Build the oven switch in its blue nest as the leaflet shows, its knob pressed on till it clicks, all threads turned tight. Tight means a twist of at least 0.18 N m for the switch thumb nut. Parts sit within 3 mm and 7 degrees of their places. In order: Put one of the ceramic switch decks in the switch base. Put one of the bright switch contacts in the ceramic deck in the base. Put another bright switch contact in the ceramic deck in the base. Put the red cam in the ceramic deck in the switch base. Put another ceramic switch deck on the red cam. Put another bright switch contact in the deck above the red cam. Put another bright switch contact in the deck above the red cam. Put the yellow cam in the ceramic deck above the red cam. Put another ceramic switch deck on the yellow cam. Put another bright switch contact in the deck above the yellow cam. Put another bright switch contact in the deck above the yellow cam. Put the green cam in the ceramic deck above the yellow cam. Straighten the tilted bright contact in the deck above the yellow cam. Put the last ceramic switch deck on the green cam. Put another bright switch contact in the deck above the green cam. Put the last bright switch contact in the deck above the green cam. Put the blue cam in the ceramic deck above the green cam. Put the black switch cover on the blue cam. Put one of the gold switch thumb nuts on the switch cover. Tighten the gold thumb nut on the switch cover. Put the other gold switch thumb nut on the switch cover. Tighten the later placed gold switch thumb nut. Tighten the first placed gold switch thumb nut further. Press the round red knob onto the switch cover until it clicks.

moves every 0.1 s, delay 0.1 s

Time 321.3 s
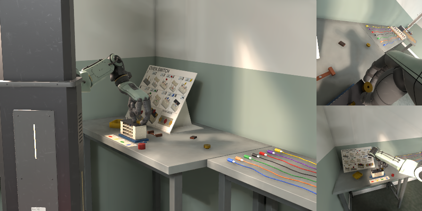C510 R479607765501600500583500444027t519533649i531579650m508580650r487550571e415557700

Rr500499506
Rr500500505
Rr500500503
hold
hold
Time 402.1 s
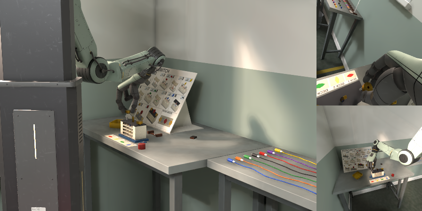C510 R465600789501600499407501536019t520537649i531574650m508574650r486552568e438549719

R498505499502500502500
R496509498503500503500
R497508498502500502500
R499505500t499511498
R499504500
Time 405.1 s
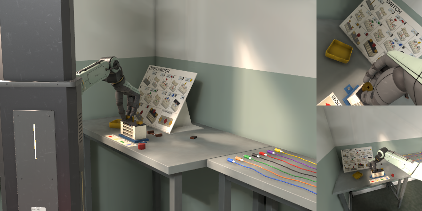C510 R463606788499600500565500576019t518536649i531574650m509575650r486552568e409558686

R499501500500529499500
R499500500500529500500
R499501501499530500500t503511497
R499501501499534500500
R499500500499537500500
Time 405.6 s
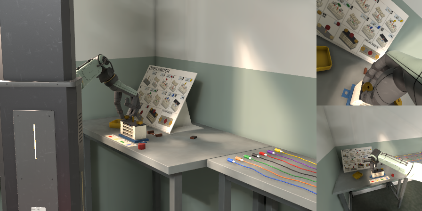C510 R463606788500600501595500531019t518537649i531575650m509575650r486552568e411558692

R499501501499539501500
R500501501499542501500
R500500501499544500500t502509497i499494498
R499500501499530500500t501504499i500498499m500498499
R499500501499512501500t500501500i500501500m500501500
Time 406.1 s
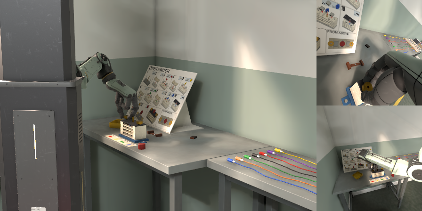C510 R463607788501600501590500457019t519537649i531575650m509575650r486552568e415554713

Rt500499500
Ri500501500m500501500
Rt500499500i500501500
Rt500498500i500502500m500502500
Rt500496500i499504500m500504500
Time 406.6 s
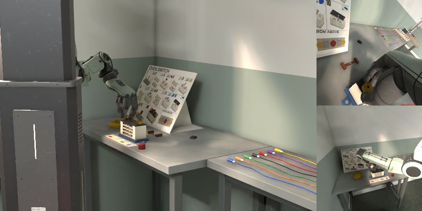C510 R463606788500600500585500448023t519535649i531577650m509577650r486552568e416553717

Rm500505500
Ri500501500m500503500r500499502
Rt501500500m500500499r500498506
Rr500499506
Ri500499500m499498500r500499507
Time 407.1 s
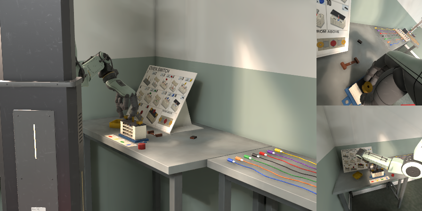C510 R463607788500600500585500448030t519532649i531581650m509582650r487551570e416553717

Rt500501500r500499506
Rr500498505
R500500500500499500500t500499500i500501500m500501500
R500500500500485500500
R500501499500466500500
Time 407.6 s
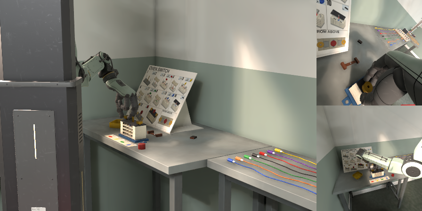C510 R463607788500600500586500448028t520532649i531580650m508580650r487548579e416553717

R499500498500457500500
R499499498501458500500
R500500499501460499500
R501500500501463499500
R500500500501467500500
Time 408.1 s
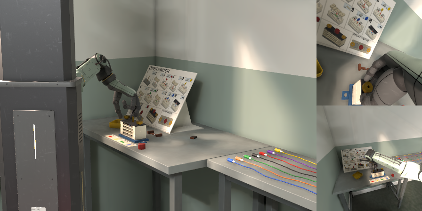C510 R463607788500600499599500517031t519531649i531581650m508581650r487548580e412557697

R500500499501470500500
R500500499501470500500
R500499499501471500500
R501500499501473500500
R501500500501474500500
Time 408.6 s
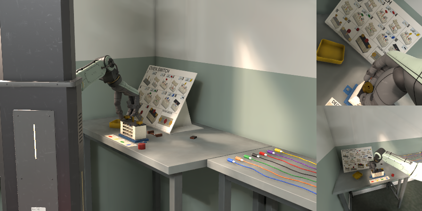C510 R463607788500600500573501569031t519531649i531581650m508581650r487548580e409558686

R501500500501474500500
R500500500500473500500
R500500500500473500500
R501500500500473500500
R501500500500473500500
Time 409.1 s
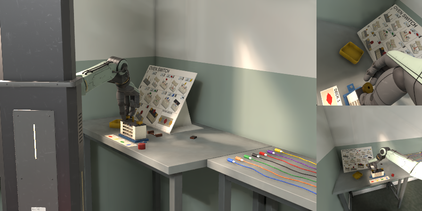C510 R463607788500600500530500595031t519531649i531581650m508581650r487548580e410558688

R501500500500470500500
R500500500500468500500
R501500500499466500500t500501500i500498500m500499500
R501500500499463500500t500505500i500495500m500496500
R501500500499460501500t500506500i500494500m500494500
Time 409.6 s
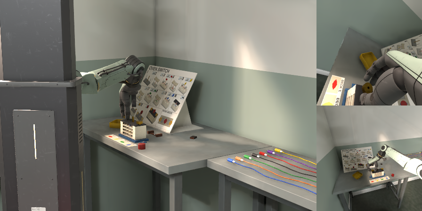C510 R463607788501600500472500596030t519531649i531580650m508581650r487548580e418557697

R500500500499457501500t500505500i500493500m500494500
R501500500499455500500t500500499i500493500m500494500
R501500501499454500500t499500499i500493499m500500499
R500500501499469500500t499505499i499497499m500498499
R500500500499491500500t500508499m500497499r500500497
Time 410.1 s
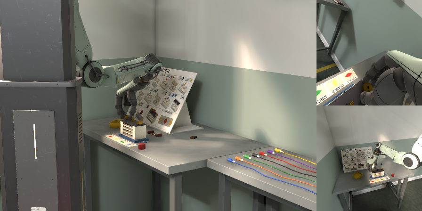C510 R463607788500600501411500546021t520534649i531573651m508575651r487548580e435551715

R501500499499516500500t500509499m500497499r500500496
R500501499499536500500t499507499i499497499
R499500499499544500500t500505499r500500497
R499500500500545500500r500501497
R500501500500544500500t502506499
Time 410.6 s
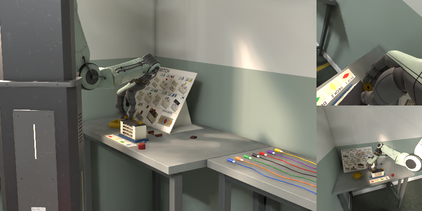C510 R463606788499600500431500572020t519536649i531573651m508575650r487548575e429554708

R500500499500540499500r500501498
R499500499500536499500
R499501500501535499500r500501499
R499500500501532499500r500501499
R499500499500529499500
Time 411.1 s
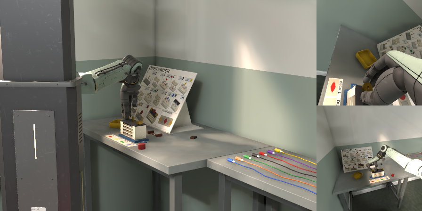C510 R463607788499600500498500600020t519536649i531573651m508575650r487550572e414557693

R499500500500528499500
R499500500500527499500
R499500500500527500500
R499500500500527500500
R499500500500527499500
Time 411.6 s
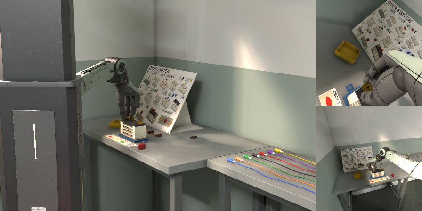C510 R463607788499600500549500587019t519536649i531573651m508576650r487551571e409558686

R499500500500527499500t503506498m500495498
R499500500500528499500
R499500500499529500500
R499500500499529500500
R499500501499531500500
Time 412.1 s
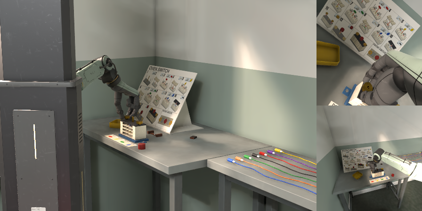C510 R463607788499600501586500551019t520536649i531574651m508575650r487551571e410558688

R499500501499534500500
R499500501499537500500
R499500501499540500500
R499500501499543500500
R499500501499543500500t501504499m500497499
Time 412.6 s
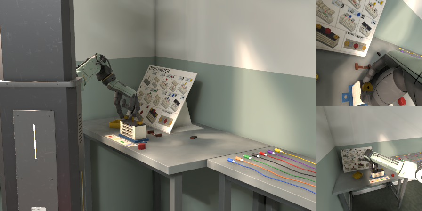C510 R463607788499600501599501488019t520536649i531573651m508575650r487551571e413556704

R499500501499529499500t500502500i500499500m500499500
Rt500499500i500501500m500501500
R499499500499502500500
Rt500499500i500501500
Rt500499500i500501500m500501500
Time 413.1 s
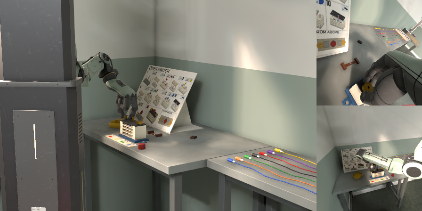C510 R463607788501600501585500448022t520535649i531575651m508577650r487551571e416553716

Rt500497500i500503500m500502500
Ri499504500m500503500
hold
Ri500502500r500499503
R500500500i500502499m500500499r500498505
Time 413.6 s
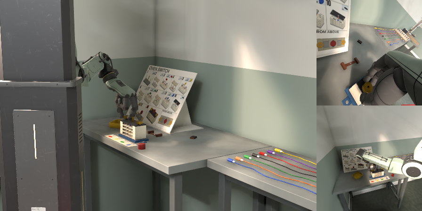C510 R463607788501600500585500448028t520532649i530579651m508580650r487551571e416553717

Ri501501499r500499506
Rr500499505
hold
Rt499501500i500499500
R500500500500498500500t499499500i500501500m500501500
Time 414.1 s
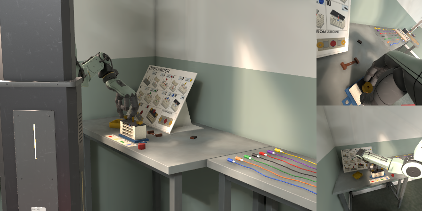C510 R463607788501600500585500448029t520532649i531580650m508580649r487548579e416553717

R500500500500483500500
R500500500500465500500t500499500
R499500498500457500500
R499500498500458500500
R500500499500460500500
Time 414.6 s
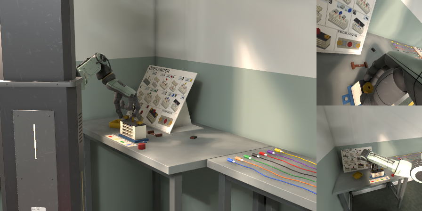C510 R463607789500600500599500488031t519531649i531581650m508581649r487548579e413556704

R501500500501464500500
R500500500501468500500
R500500499501469500500
R500499499501470499500
R500499499501472499500
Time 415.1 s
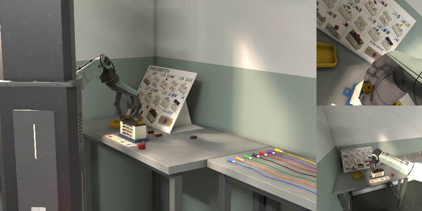C510 R463607788499600499585501552031t519531649i531581650m508581649r487548579e410558689

R500500499501473500500
R501500500501474501500
R501500500500474500500
R501500500500473500500
R501500500500473500500
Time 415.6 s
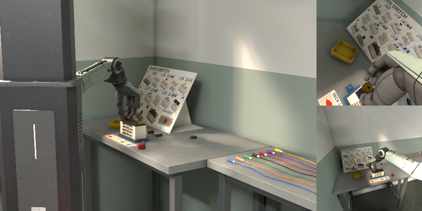C510 R463607788500600500548500588031t519531649i531581650m508581649r487548579e409558686

R501500500500473500500
R500501499500472500500
R500500500500470500500
R501500500500468501500
R501500500499466501500t500501500i500499500
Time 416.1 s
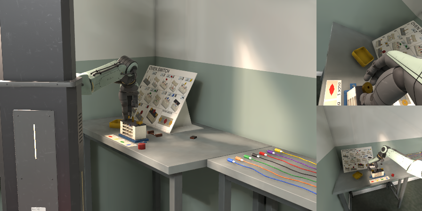C510 R463607788500600500497500600031t519531649i531581650m508581649r487548579e414558693

R501500500499463500500t500504500i500496500m500497500
R501500500499459500500t500505500i500495500m500496500
R500500500499456500500t500505500i500495500m500496500
R500500501499454500500t500499500i500495500m500496500
R500500501499456501500i500495500m500496501
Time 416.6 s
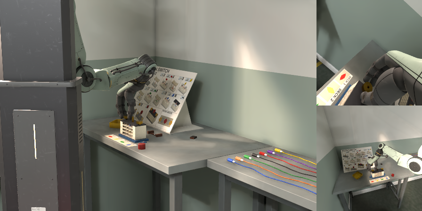C510 R463607788500600501431500572023t520535649i531577650m508577649r487548579e429554708

R500500501499472501500i499500500m500496501
R500500500499493500500t500505499i499498499m500500499
R500500498499517500500t500508499i499497499r500500497
R500500498499537500500r500500496
R500500499500545500500m500498499
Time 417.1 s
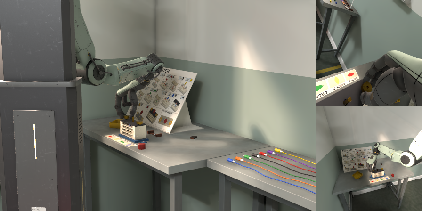C510 R464607788500600500412500547021t519535649i531575650m508575649r487548578e435551715

R499500500500545500500t502504499r500500497
R499500500500544500500r500501497
R499500500501540499500
R499500500501536499500
R499500500500534499500t502505499r500501498
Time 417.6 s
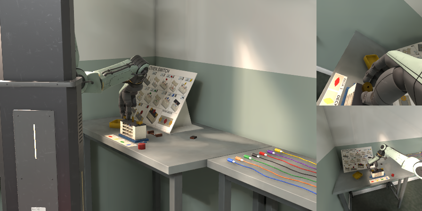C510 R463607788499600500474500596020t518536649i531574650m508575649r487549573e419557698

R499499500500531499500
R499499500501529499500
R500500500501528499500
R500499500500527500500
R499499500500527500500
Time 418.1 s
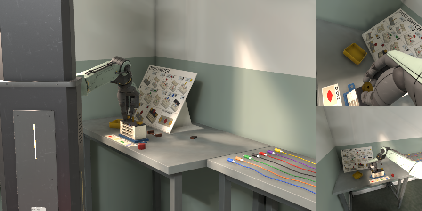C510 R463607788500600500531500595020t519536649i531574650m508575649r487550571e410558688

R499500501500527499500
R499500501500527499500
R499499500500527500500
R499500500500527500500
R500500501500528499500
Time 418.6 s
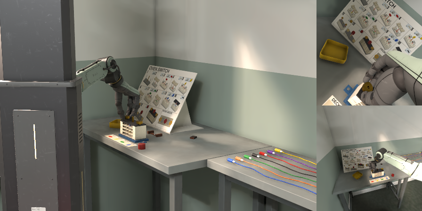C510 R463607788499600501574500567020t519536649i531574650m508576649r487550571e409558686

R500500501499529500500
R499500500499531500500
R499500501499534500500
R500500501499536500500
R500500501499539500500
